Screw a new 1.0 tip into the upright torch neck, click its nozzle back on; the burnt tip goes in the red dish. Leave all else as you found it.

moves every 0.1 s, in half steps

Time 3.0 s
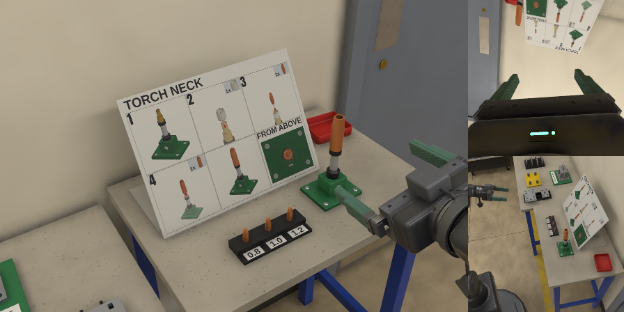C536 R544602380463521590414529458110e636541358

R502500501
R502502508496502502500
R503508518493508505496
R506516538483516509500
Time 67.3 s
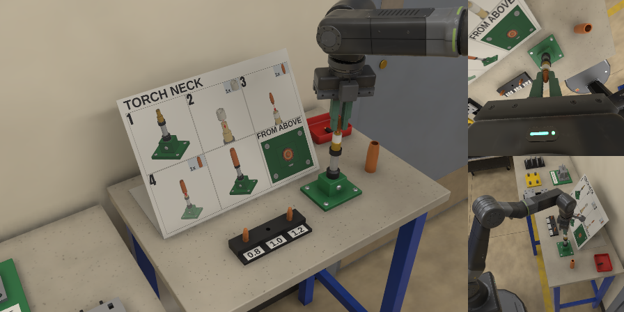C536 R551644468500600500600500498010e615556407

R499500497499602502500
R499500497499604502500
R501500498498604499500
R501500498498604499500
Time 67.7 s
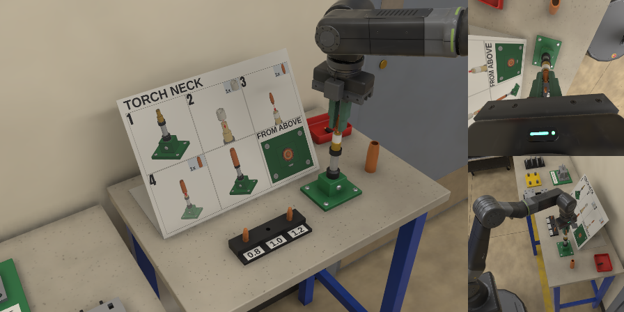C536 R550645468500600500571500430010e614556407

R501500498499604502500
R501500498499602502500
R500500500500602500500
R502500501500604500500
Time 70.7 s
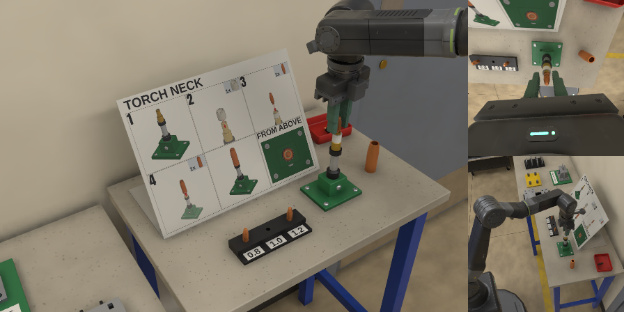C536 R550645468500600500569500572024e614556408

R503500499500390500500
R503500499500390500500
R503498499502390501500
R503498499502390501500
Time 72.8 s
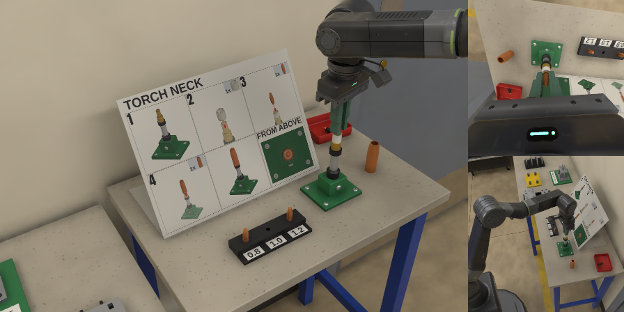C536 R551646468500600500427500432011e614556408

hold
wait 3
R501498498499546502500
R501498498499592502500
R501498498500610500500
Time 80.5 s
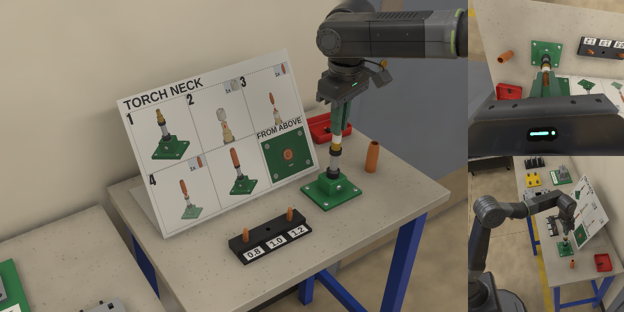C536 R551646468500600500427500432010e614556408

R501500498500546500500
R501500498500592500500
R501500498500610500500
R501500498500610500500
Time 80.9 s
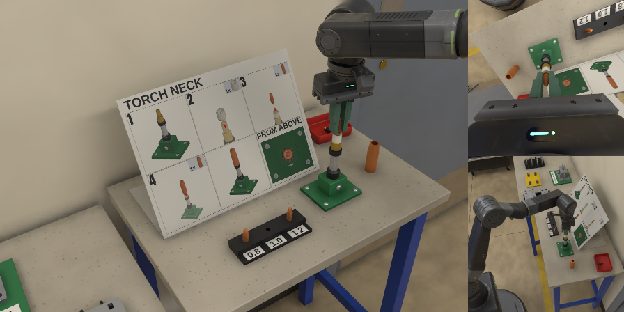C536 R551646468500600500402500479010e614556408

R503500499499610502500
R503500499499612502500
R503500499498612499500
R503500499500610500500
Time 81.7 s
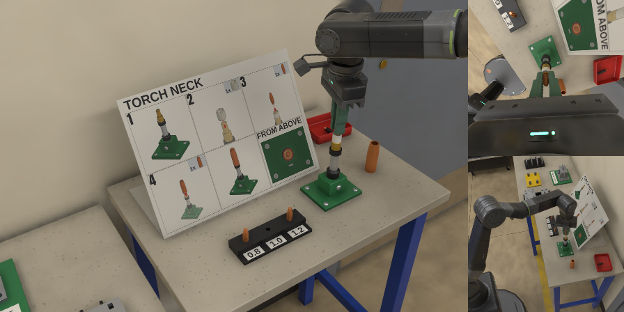C536 R550646468500600500488500599010e614556408

R504500498500610500500
R504500498500610500500
R504500498500610500500
R504500498500612500500
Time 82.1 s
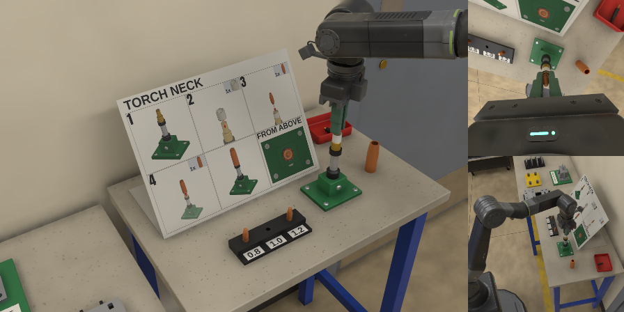C536 R550646469500600500556500583010e614556408

R505500496500612500500
R505500496499610502500
R503500495499610502500
R503500495498612499500
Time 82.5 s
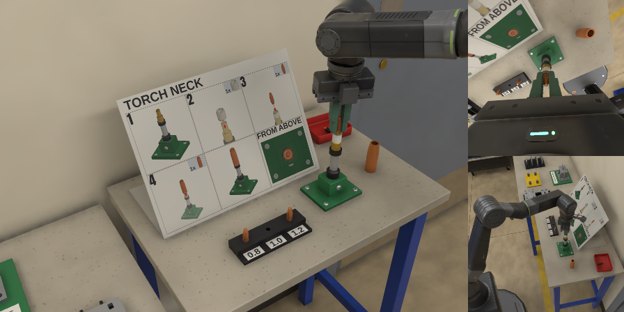C536 R551646469500600501599500515010e614556408

R503500495497612501500
R502500497499610502500
R502500497500610500500
R500500496499610502500
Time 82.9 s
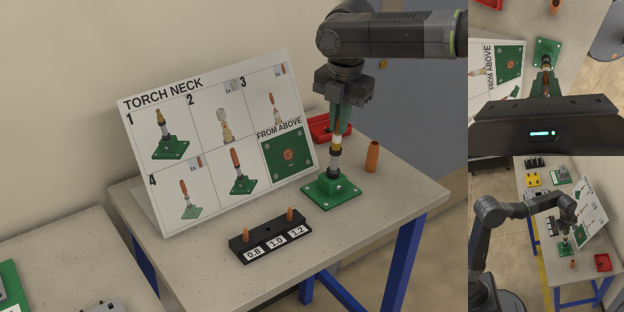C536 R551646469500600500570500429010e614556408

R500500496499610502500
R500500496500610500500
R500500496500612500500
R499500497499604502512
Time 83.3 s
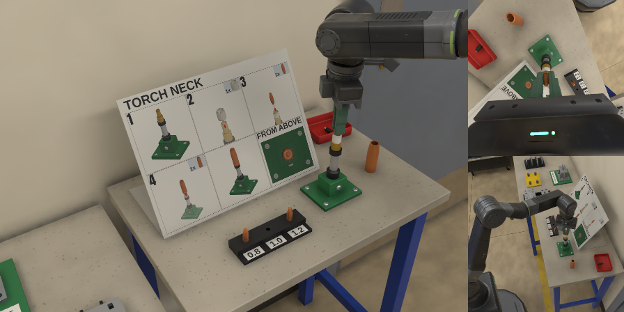C536 R551647468500600500495500400010e614556408

R501500498499564502500
R501500498500524500500
hold
R501498498500492500500
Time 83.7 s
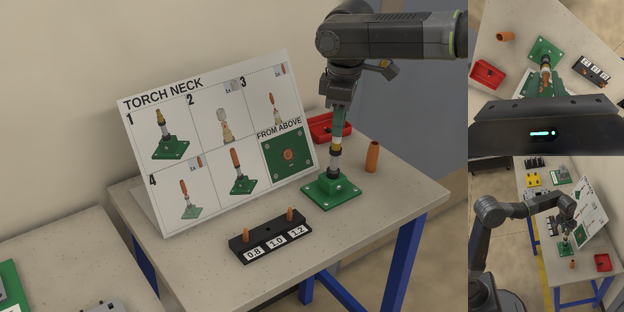C536 R551647468500600500466500406022e614556408

R501498498499452502500
R501498498499412502500
R503498499502394501500
R503498499502390501500
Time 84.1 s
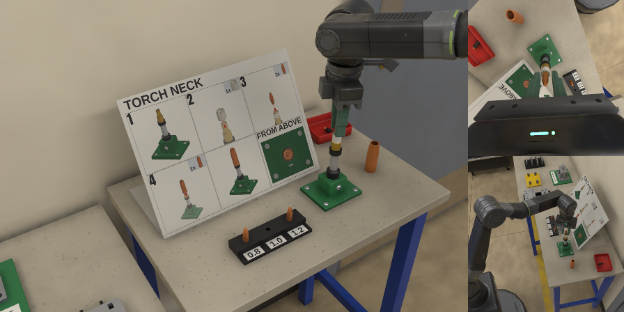C536 R551647468500600500520500402022e614556408

R503498499500388500500
R502498501500388500500
R502498501500390500500
R503498499500390500500
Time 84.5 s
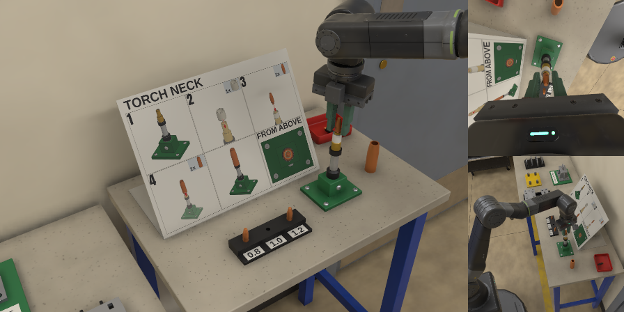C536 R551647468500600500586500449022e614556408

R503498499500390500500
R501498498500390500500
R501498498500388500500
R501500498500388500500
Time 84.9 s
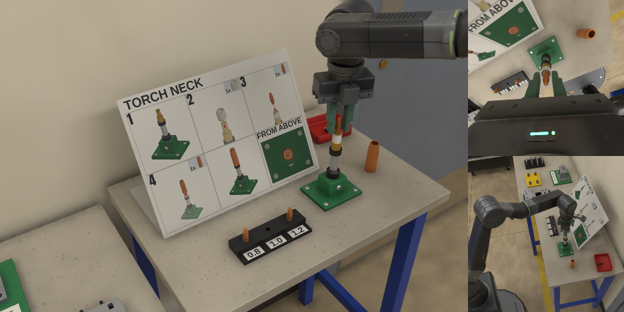C536 R551647468500600500596500529022e614556408

R503500499500390500500
R503498499500390500500
R503498499500390500500
R503498499502390501500
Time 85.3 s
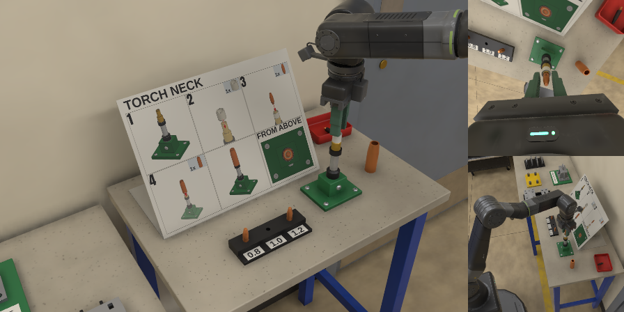C536 R551647468500600500553500585022e614556408

R501498498502388501500
R501498498500388500500
R503498499500390500500
R503498499500390500500
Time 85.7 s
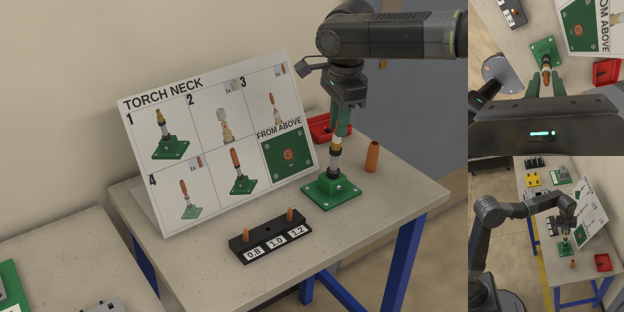C536 R551647468500600500463500593022e614556408

R503498499500390500500
R501500498500390500500
R500498500500388500500
R503498499502388501500
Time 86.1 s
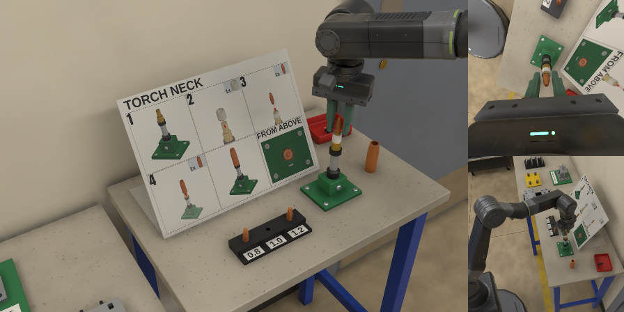C536 R551647468500600500407500536022e614556408

R503498499502390501500
R503498499500390500500
R501498498500390500500
R503498499500396500500
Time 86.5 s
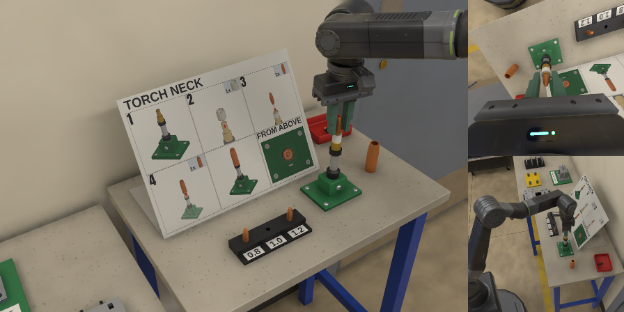C536 R551647468500600500410500456022e614556408

R503498499500434500500
hold
hold
R501498498499500502478
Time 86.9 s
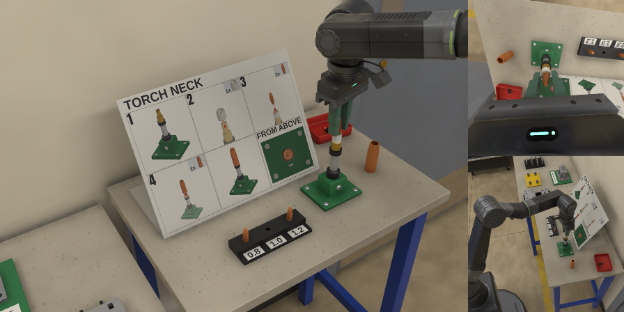C536 R551647468500600500427500432022e614556408

hold
hold
hold
hold
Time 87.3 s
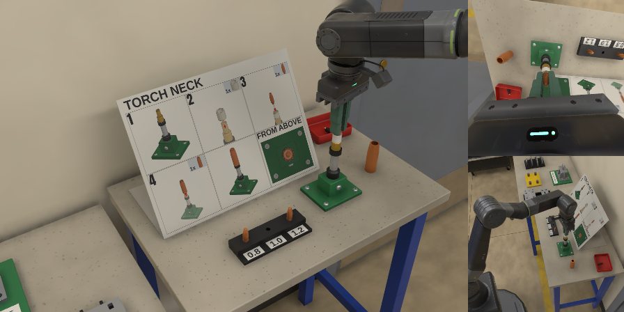C536 R551647468500600500427499432010e614556408

hold
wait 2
R501498498500546500500
R501498498500592500500
R501498498500610500500
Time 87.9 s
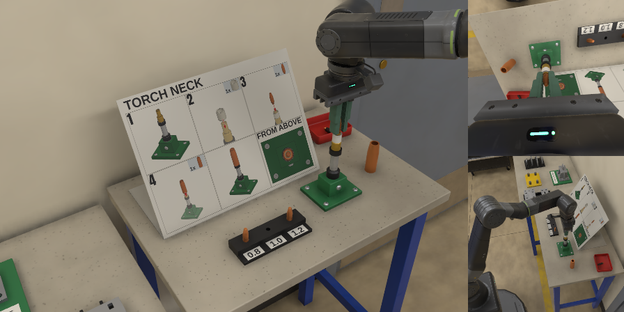C536 R551647468500600500409500459010e614556408

R501498498500610500500
R503498499500610500500
R503500499500610500500
R503500499500612500500
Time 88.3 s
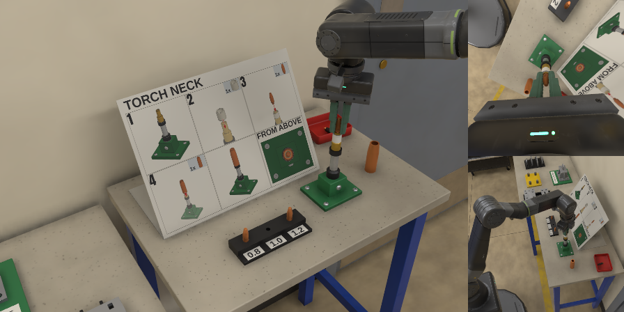C536 R551647468499600500408499539010e614556408

R503500499498612499500
R503500499498610499500
R504500498500610500500
R504500498500612500500
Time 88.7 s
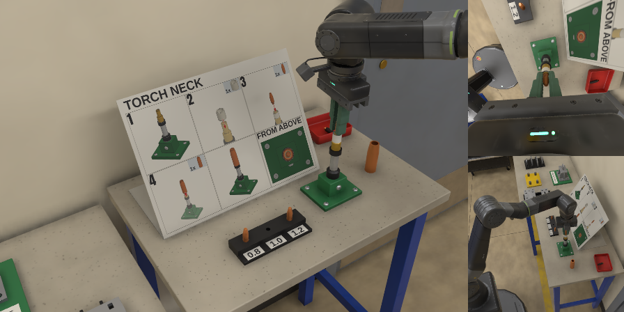C536 R550647468500600500467499594010e614556408

R504500498498612499500
R504500498500610500500
R504500498500610500500
R504500498497612501500
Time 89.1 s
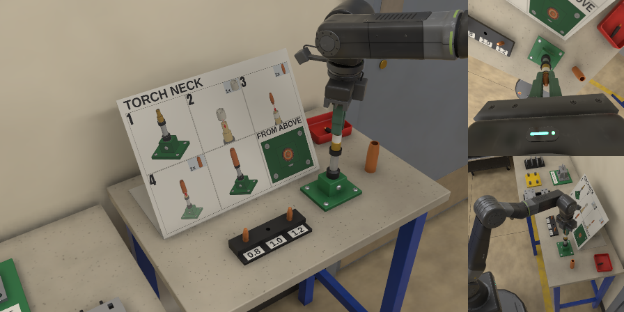C536 R550647469500600500547500588010e614556408

R504500498499612502500
R504500498500610500500
R502500497498610499500
R502500497499610502500
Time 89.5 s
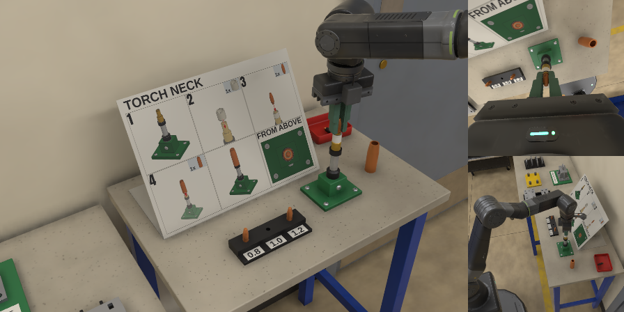C536 R551647469500600500597500524010e614556408

R502500497499610502500
R502500497498612499500
R502500497500612500500
R502500497499610502500
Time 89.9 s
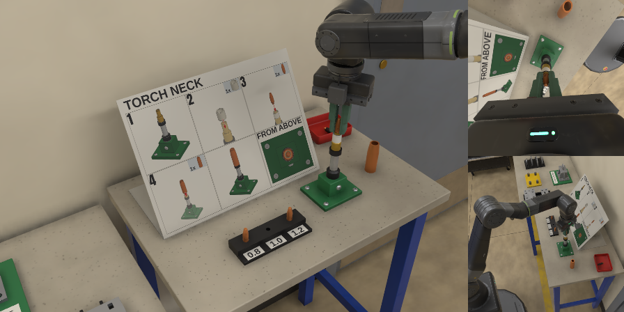C536 R551647469500600501583500445010e614556408

R502500497499610502500
R502500497500612500500
R502500497499612502500
R502500497499610502500
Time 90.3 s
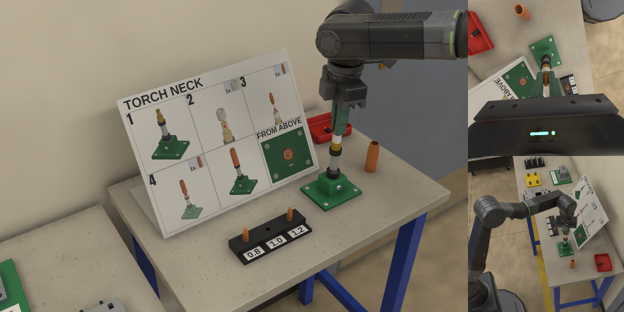C536 R551647468500600500515500401010e614556408

R501500498500602500512
R501500498500564500500
R501500498499524502500
hold
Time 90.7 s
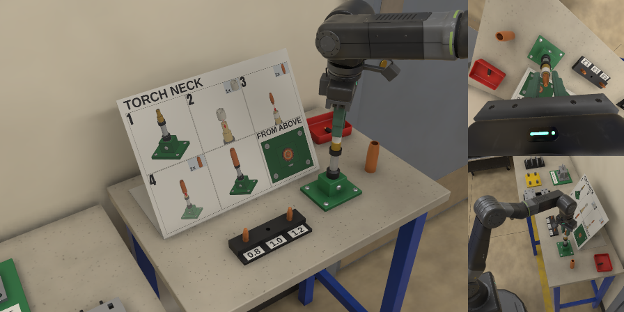C536 R551647468500600500467500406022e614556408

R501498498500492500500
R501498498500454500500
R501498498500412500500
R503498499502392501500
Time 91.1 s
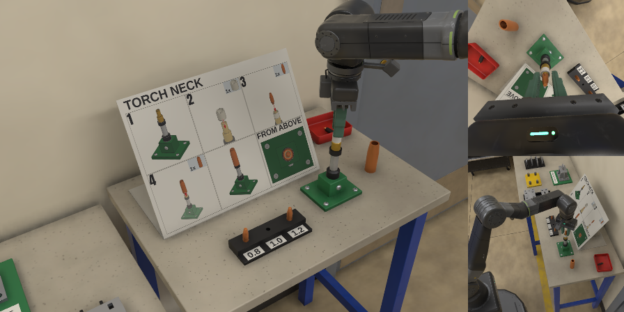C536 R551647468500600500499500400022e614556408

R503498499502390501500
R503498499500390500500
R503498499500390500500
R502498501500390500500
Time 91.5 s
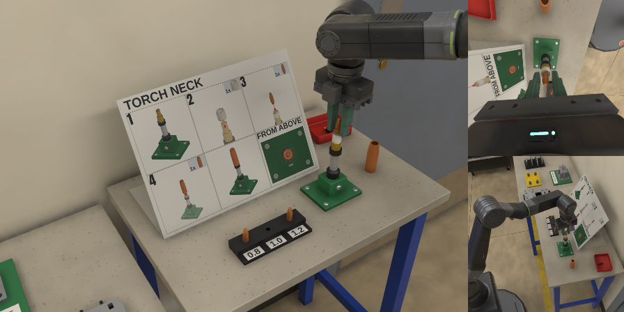C536 R551647468500600500573500432022e614556408

R503498499500388500500
R501500498500388500500
R501498498500390500500
R503498499500390500500
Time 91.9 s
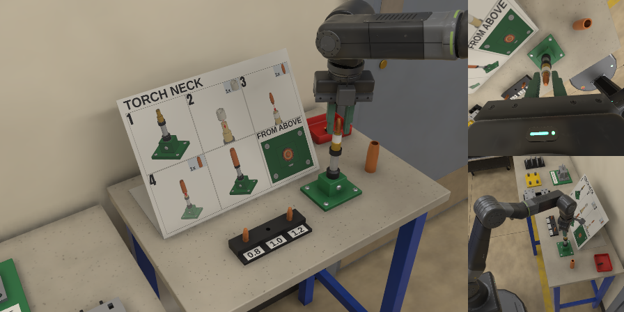C536 R551647468500600500600500508022e614556408

R503498499500390500500
R503498499500388500500
R501498498500388500500
R501498498500390500500
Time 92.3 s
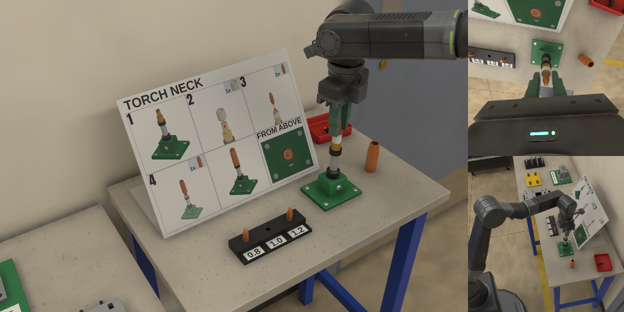C536 R551647468500600500561500579022e614556408

R501498498502390501500
R502498501502390501500
R503498499500390500500
R503500499500388500500
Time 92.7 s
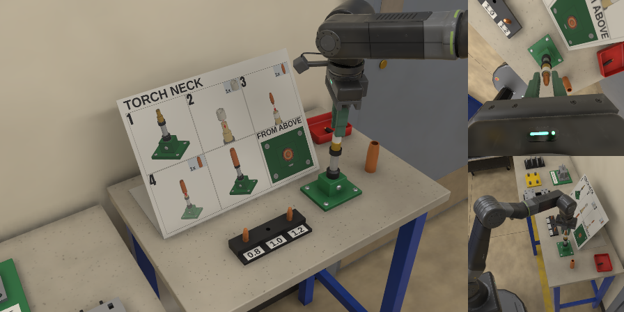C536 R551647468500600500484500599022e614556408

R503500499500388500500
R503498499500390500500
R501498498502390501500
R501498498502390501500
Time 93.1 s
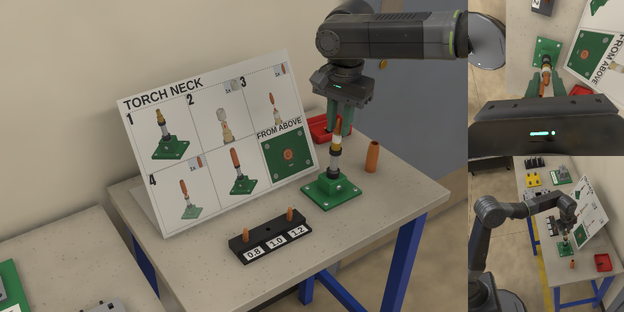C536 R551647468500600500416500555022e614556408

R503498499500390500500
R502498501500388500500
R502498501500388500500
R501498498500390500500
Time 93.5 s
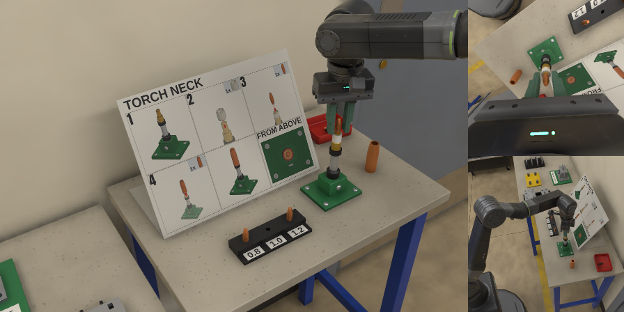C536 R551647468500600500403500475022e614556408

R501498498500398500500
R503498499499436502500
R503498499499476502500
hold
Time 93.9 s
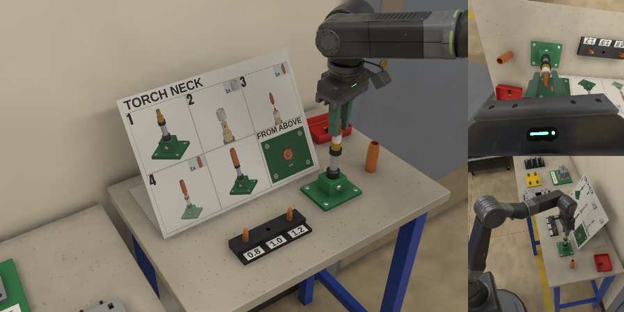C536 R551647468500600499427499432022e614556408

R501498498502500501478
hold
hold
R503500499
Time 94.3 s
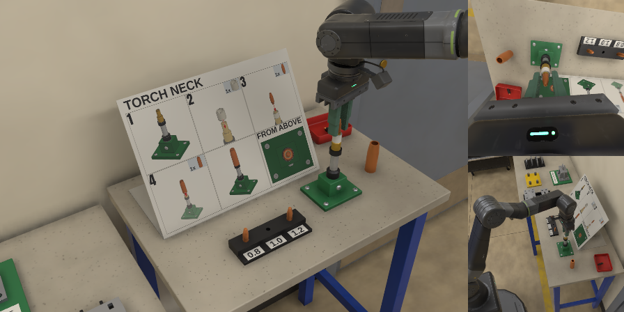C536 R551647468499600500427500432021e614556408

hold
hold
hold
hold
R501500498500546500500
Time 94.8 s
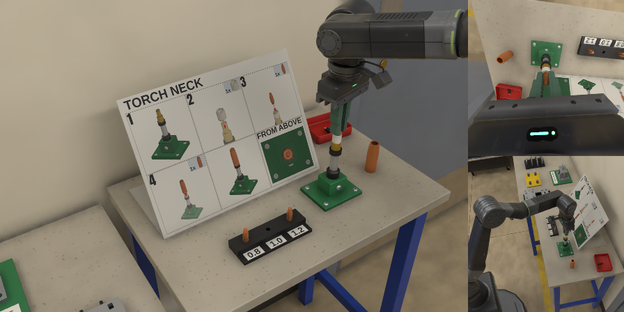C536 R551647468500600500427500432010e614556408

R501500498498592499500
R501500498498610499500
R501500498500610500500
R503500499500610500500
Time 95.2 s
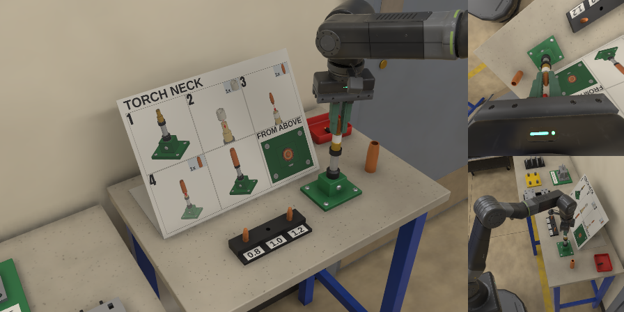C536 R551647468500600500400500500010e614556408

R503500499500610500500
R503500499500610500500
R503500499500610500500
R503500499499612502500
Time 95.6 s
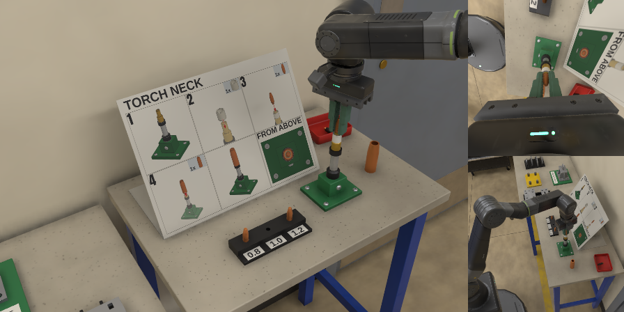C536 R551647468500600500432500573010e614556408

R504500498499612502500
R504500498500610500500
R504500498498610499500
R504500498499610502500
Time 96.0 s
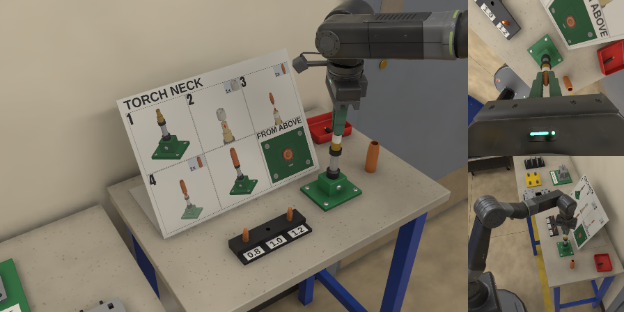C536 R550647468500600500508500600010e614556408

R504500498500610500500
R504500498498610499500
R504500498499612502500
R504500498500612500500
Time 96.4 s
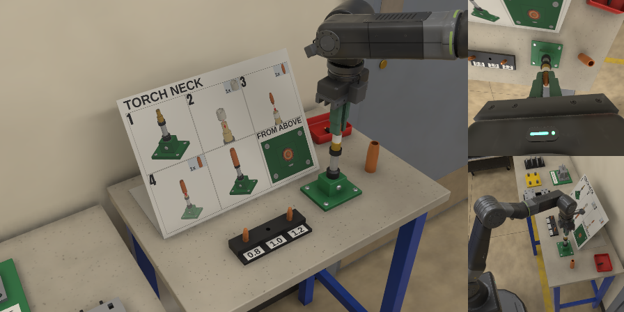C536 R551647469500600500579500562010e614556408

R502500497498610499500
R502500497497610501500
R502500497499604502500
R503500499500566500500
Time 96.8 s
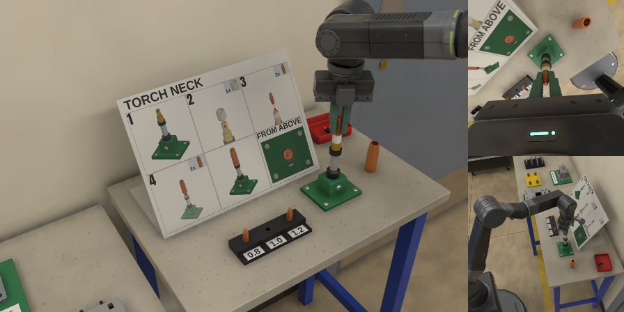C536 R551647468500600500599500486011e614556408

R503500499500524500500
hold
hold
R503500499500500500520
hold
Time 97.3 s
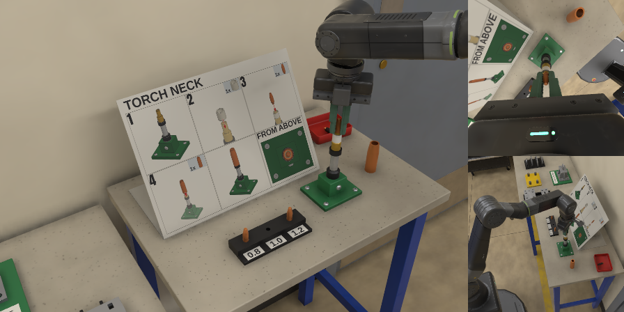C536 R551647468500600500597500476010e614556408

hold
hold
hold
hold
R503490499500498500500
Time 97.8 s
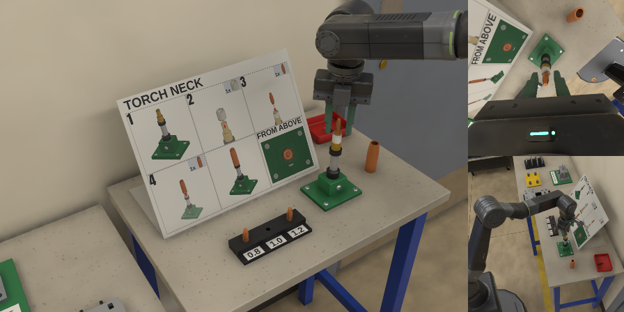C536 R551647468500600500597500476030e614556408

R503480499500494500503
R502466501502488501500
R505458503502484501507
R513456505503478502500
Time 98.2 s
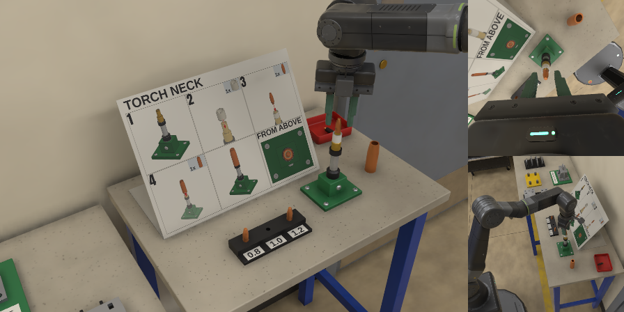C536 R551641469500600500599500484037e615555407

R522462510506472501503
R531474514510470503500
R539490520513470505504
R544498523516470505500
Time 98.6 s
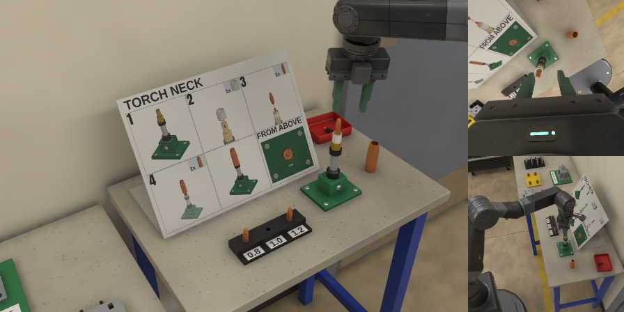C536 R557636472496600507600503506044e622551405

R546504524516470505504
R544508523516468505500
R546512524515468506504
R545524521515468506500
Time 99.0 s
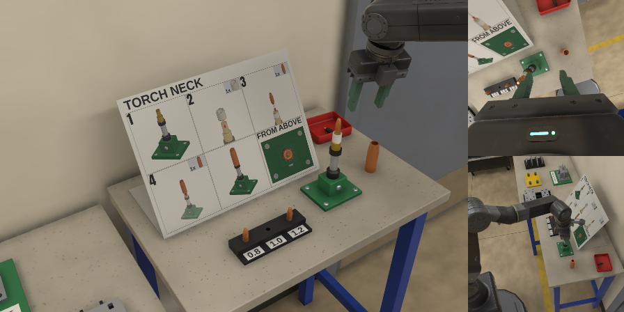C536 R566638477490598517595505530052e629547403

R545538521514468504504
R544552520514468504500
R543564522514468504503
R538570518514470504500
